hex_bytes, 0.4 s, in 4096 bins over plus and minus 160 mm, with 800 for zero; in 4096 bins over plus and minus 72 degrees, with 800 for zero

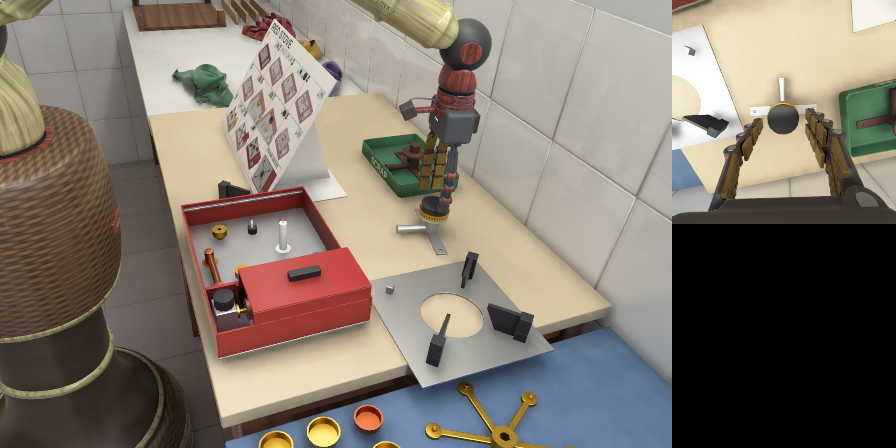R 222 538 868, 0 100 0, -16 0 99, 70. Base. Camera 632, 3 58 81, 100 -5 0

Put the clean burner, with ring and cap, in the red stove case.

7F97FD9B4801806800792800800800
